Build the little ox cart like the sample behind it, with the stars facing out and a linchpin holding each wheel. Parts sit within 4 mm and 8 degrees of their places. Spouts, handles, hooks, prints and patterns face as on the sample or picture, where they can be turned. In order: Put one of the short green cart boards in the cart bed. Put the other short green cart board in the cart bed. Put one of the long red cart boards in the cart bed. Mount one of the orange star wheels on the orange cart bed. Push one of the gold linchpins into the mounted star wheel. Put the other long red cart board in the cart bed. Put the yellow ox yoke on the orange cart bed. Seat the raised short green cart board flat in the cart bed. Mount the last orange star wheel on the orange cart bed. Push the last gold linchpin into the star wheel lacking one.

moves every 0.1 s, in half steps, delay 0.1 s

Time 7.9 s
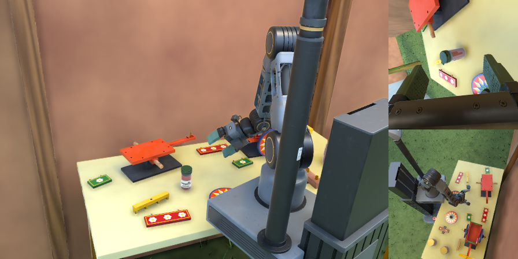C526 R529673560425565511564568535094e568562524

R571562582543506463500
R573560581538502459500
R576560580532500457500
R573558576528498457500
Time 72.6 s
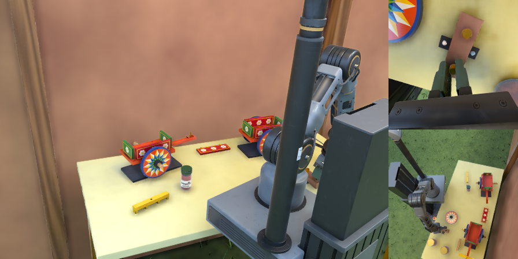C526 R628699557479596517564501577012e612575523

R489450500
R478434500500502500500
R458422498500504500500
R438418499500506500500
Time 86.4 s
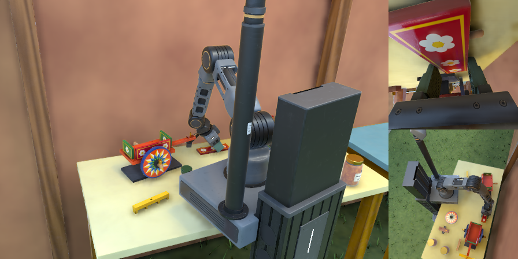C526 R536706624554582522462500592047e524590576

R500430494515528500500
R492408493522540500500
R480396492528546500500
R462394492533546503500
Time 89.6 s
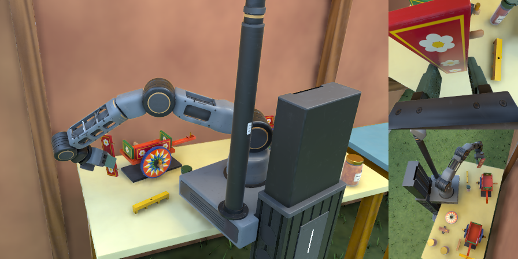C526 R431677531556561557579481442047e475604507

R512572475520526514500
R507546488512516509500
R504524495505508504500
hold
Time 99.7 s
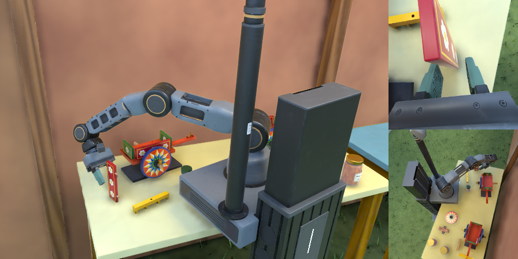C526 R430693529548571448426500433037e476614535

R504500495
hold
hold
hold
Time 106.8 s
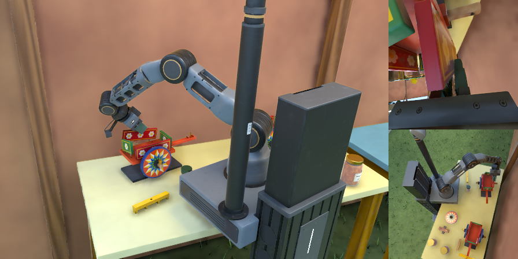C526 R455670590558572538445500584009e489587541

hold
R500506500501498498500
R503504499502498494500
R503500499504498489500
R505496498507498488500
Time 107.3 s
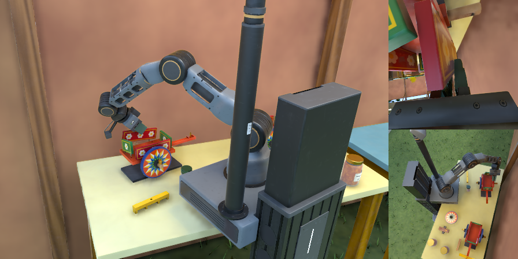C526 R454670590559570540444500583009e489588541

R503494499507498488500
R503494499506500490500
hold
hold
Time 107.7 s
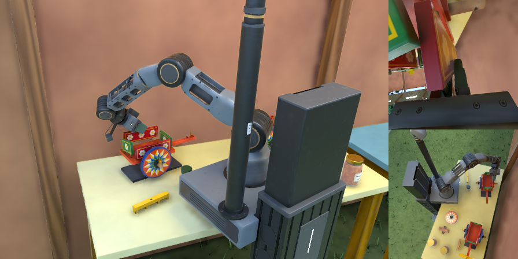C526 R455670590565563543444501583009e487590540

hold
R503502499498500499500
R505502498
R508502497497500501500
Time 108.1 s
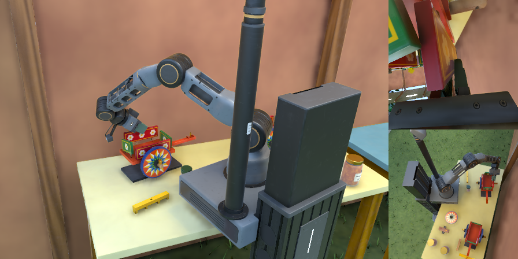C526 R456670590565562543444502583009e487591540

R506502496497500501500
R503506497
R502508501
R502510501
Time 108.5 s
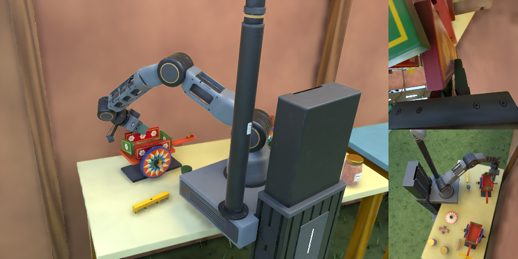C526 R456671589565563542444502583009e487590540

R500508500
R500510500
R500514500
R500516500
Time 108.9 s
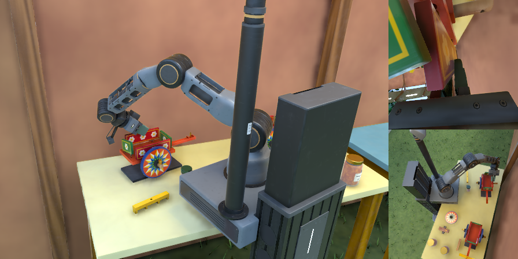C526 R456671589566562543444502583009e486591540

R501500503
R501500503497500503500
hold
hold
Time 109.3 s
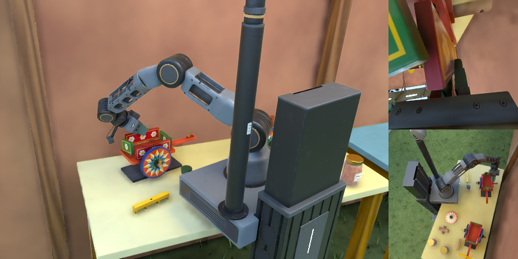C526 R456671589566562543444502583009e487591540

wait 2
R502500501497502501500
R502498501
R502496501500500500500
R499494502
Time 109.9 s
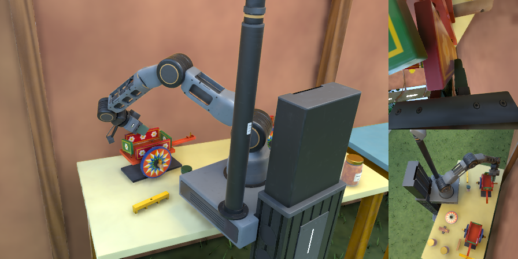C526 R457671589566563542444503583009e487591540

R499494502
R500496500
R500496500
R500498500
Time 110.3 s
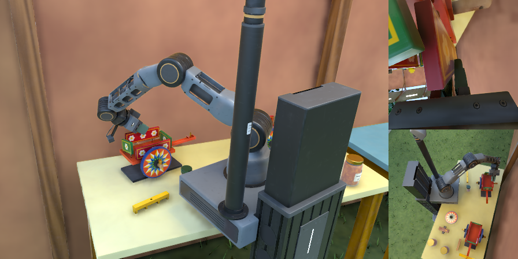C526 R457670590566562542444503583009e487590540

hold
hold
hold
R499502497497500501500
R499504497497500503500
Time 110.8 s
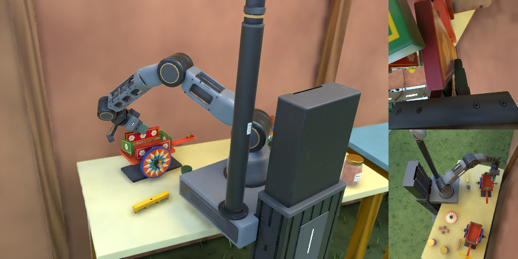C526 R457670590566563542444503583009e487590540

R500506500
R502508501
R500510500
R500512500
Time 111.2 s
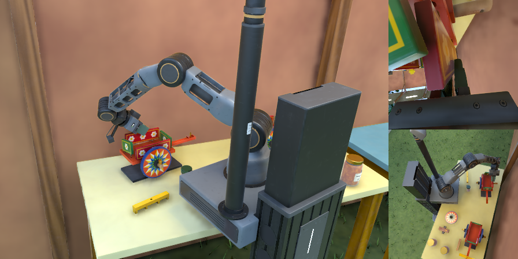C526 R457671589565564542444503583009e487590540

R500514500
R500500500499500502500
hold
hold
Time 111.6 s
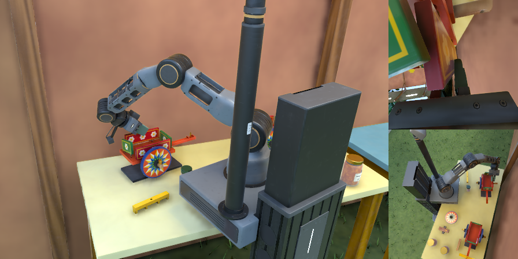C526 R456671589565563542444503583009e486591540

hold
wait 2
R502502501497500501500
R502506501
R502510501
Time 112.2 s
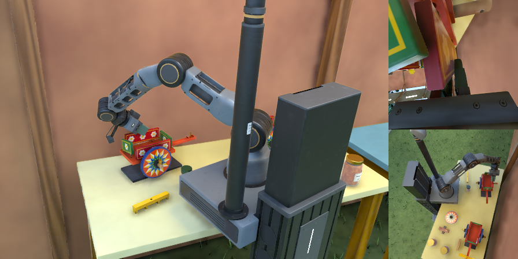C526 R456671589565564542444503583009e487590540

R502514501
R502518501
R504522501
R504526501
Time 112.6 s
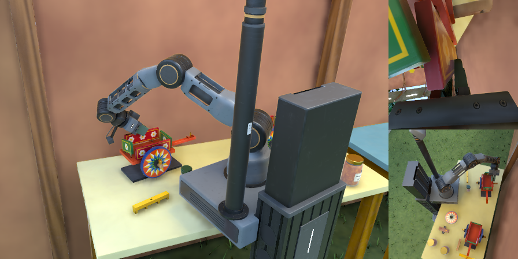C526 R456671589566562543444502583009e486591540

R506528502
R507532503
R507536505
R499502504500500500500
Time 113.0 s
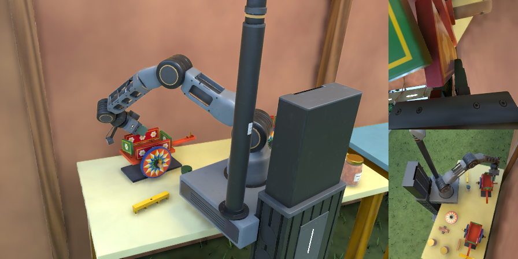C526 R456672589565562543444502583009e486591540

hold
R499502502
hold
hold
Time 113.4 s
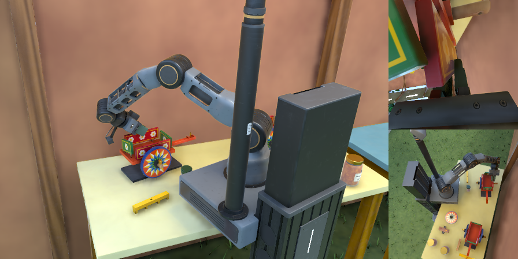C526 R456672589565562543444501583009e486591540

hold
hold
R500504500
hold
hold
R500506500
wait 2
R501504498498500499500
hold
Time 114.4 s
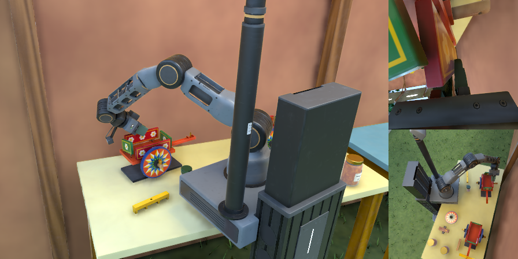C526 R456672589565562543444502583009e486591540

R498506499
hold
R498504499
R499504502
hold
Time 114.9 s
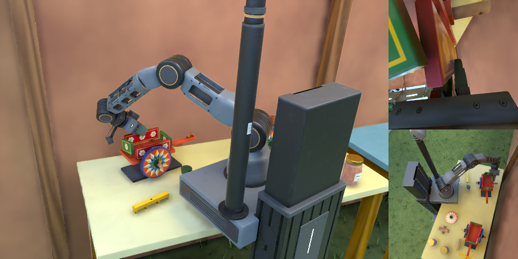C526 R456672589566562543444502583009e486592540

R501506503
hold
R504504501
R506506500
hold
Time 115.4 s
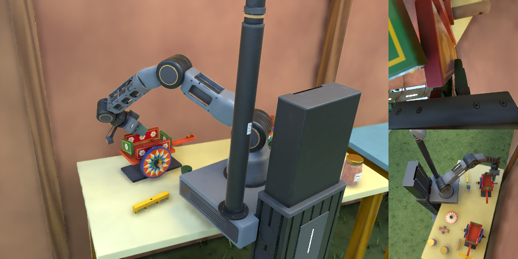C526 R456672589566562543444502583009e486591540

R503504497
hold
R501506496
R501506496
R500504494
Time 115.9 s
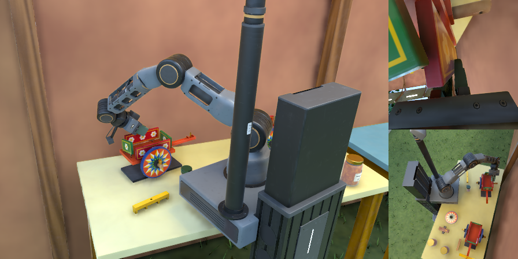C526 R456672589565562543444501583009e486591540

R498504495
R495506496
R494506500
R493504502
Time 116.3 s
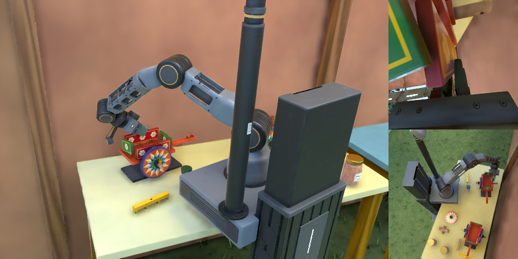C526 R456672589566562543444502583009e486591540

hold
R499502502
R500502500502498501500
R500502500501498498500
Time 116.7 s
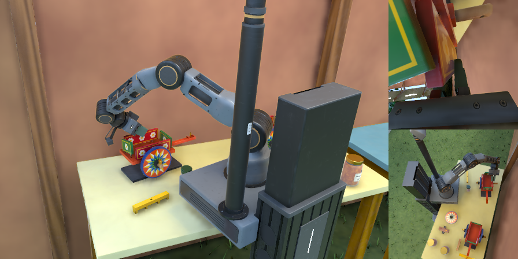C526 R456672588566562542444503583009e486592540

R500504500499498497500
R500508500
R500510500
R500510500501500498500
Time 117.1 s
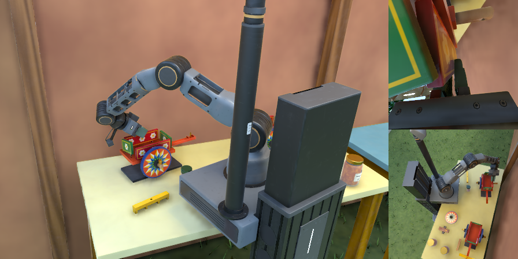C526 R456674589566562543443504582009e485593540

R500512500
R500516500
R501516498
R503518499499500497500
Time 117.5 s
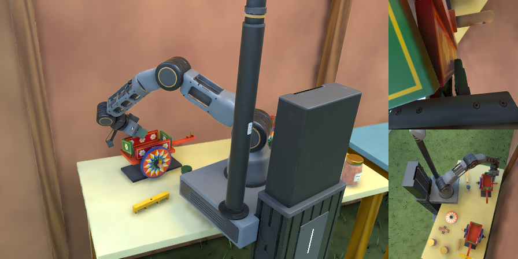C526 R456675589566562543443504582009e485593540

R503520499
R501522498496498499500
R503522499
R503524497
R503524497498500499500
R497502501500500500500
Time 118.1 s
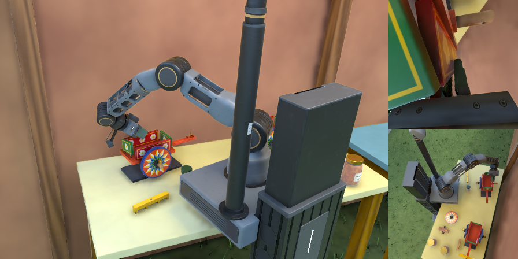C526 R456675589565562543442503582009e485593540

hold
hold
hold
hold
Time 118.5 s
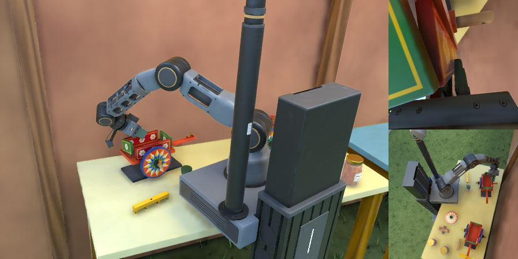C526 R455675588566562543443504582009e485593540

R500500500500500500500
hold
hold
hold
R500500500500500500510
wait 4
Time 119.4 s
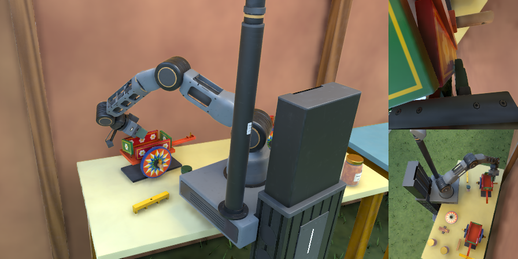C526 R455674588566562543443504582015e485593540

hold
hold
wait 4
R497496501
R496488500
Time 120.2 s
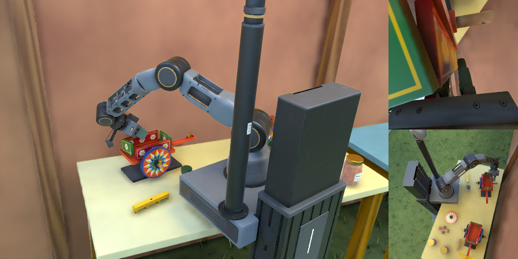C526 R455674589566562543443504582019e485593540

R493476495
R489466489
R484458474499498502500
R484454455498498506519
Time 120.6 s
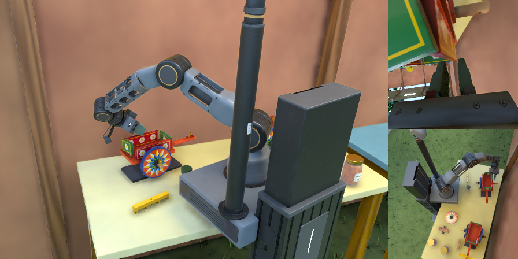C526 R453669587566562543443504582019e486591539

R491460425495498507500
R497474400494498509500
R505496386494498510500
R512514382494498510500
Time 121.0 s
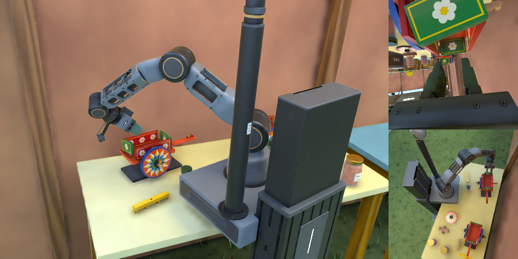C526 R451661569561567542441503580034e489583531

R517528382493498508500
R519536383493500508500
R522546386494500510500
R525554389494498510500
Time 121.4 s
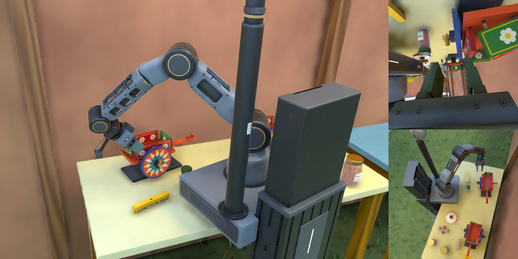C526 R455668544555573540439502579038e492577519

R528564397494498510500
R528572403492498510500
R528580419492498510500
R527584438494500510500
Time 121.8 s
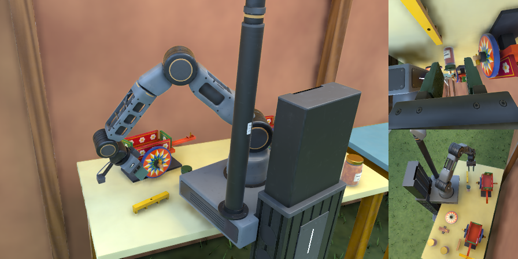C526 R461682522549578538437501578038e491577509

R522572461495500507500
R516550481496500505500
R507526494
R503508499
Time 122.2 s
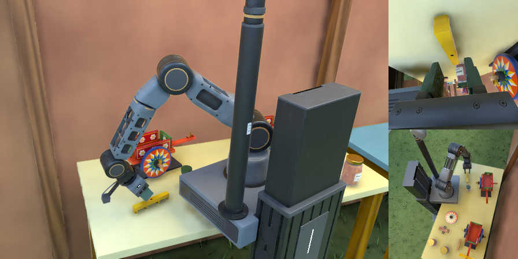C526 R465695515545582536437500578038e488582503

hold
hold
R500506500498498499500
R502514501
R502520501498500499500
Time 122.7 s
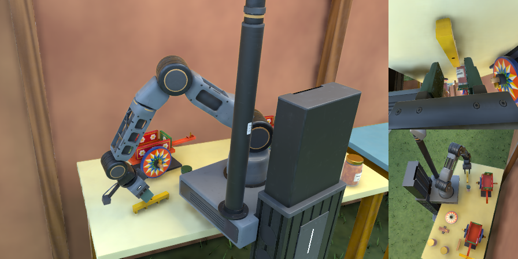C526 R465696515545582536437501577038e487583503

R502524501
R500522500498500499500
R500516500498500499462
R499510502
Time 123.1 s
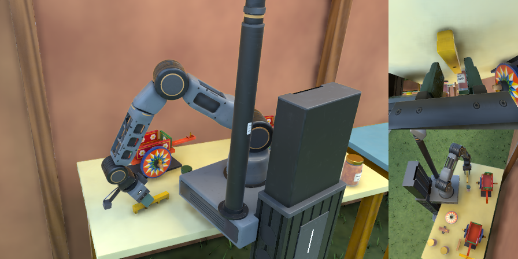C526 R465701515545582535437502578038e485586503

R499506502
hold
hold
hold
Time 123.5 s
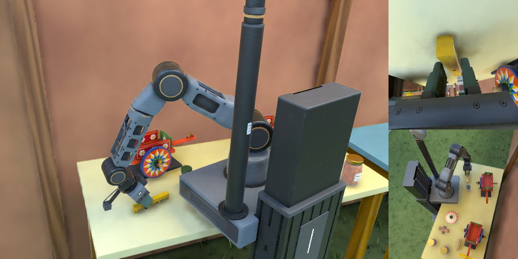C526 R465702515545582535437502578023e484587503

hold
hold
hold
R500492500
R499478502
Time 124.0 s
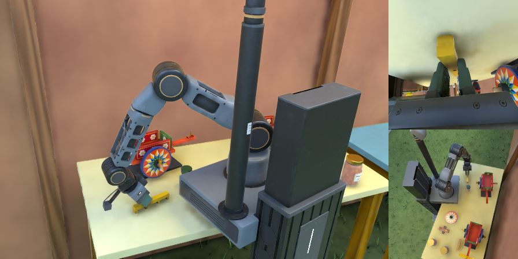C526 R465702515545582535437502578018e484587503

R500452511
R503428525
R509412547502502501500
R516410567502508501500
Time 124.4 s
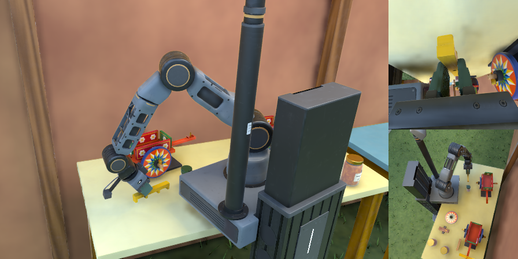C526 R466690519545583534437502578018e489580506

R522418584501522498500
R529428595501534498500
R533440601501546498500
R537448603501552498500
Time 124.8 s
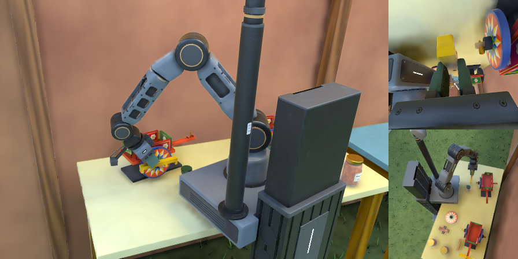C526 R471673537551582525453502588018e500569517

R537454607503554499500
R539460608503554499500
R540466611501554498500
R540470611501554498500
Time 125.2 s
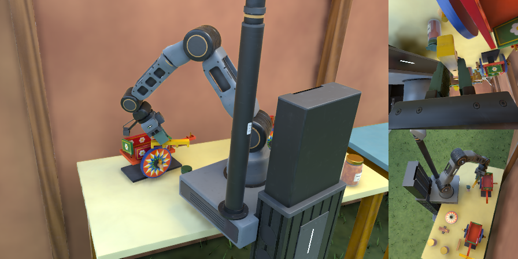C526 R480663560557582503492502600018e507565530

R540478611503554499500
R542484611503554499500
R541492613500556500500
R542502611500556500500
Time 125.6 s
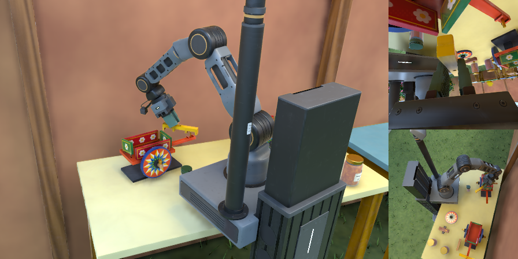C526 R488658584554582480533501594018e512568545

R542520605501556498500
R541536596503556499500
R535554574503552499500
R528564550502546501500
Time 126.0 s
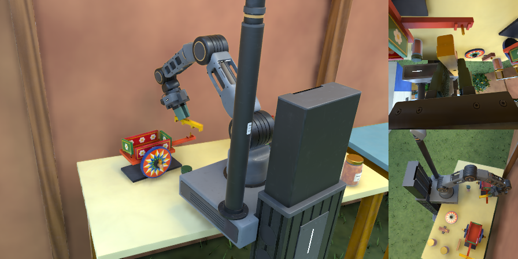C526 R497664606541582460569501572018e516578562

R515554523500532500500
R506536507500516500500
R500516500
hold
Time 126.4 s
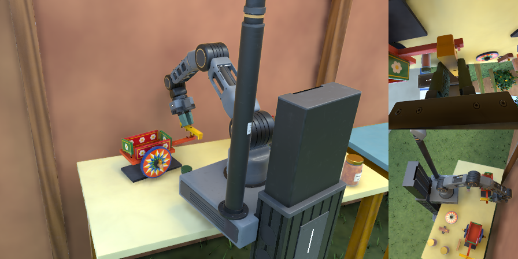C526 R500674610533582452582500557018e518587571

R500500500
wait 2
R497502501
R497504503
R499506502
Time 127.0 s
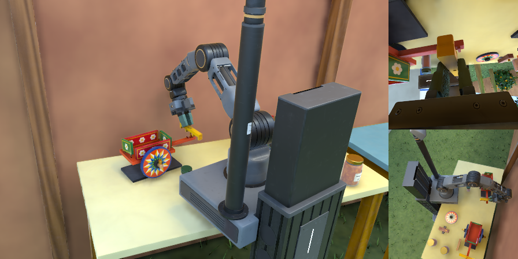C526 R500674610533582453582500557018e518587571

R500508500
R500510500
R500510500
R500510500
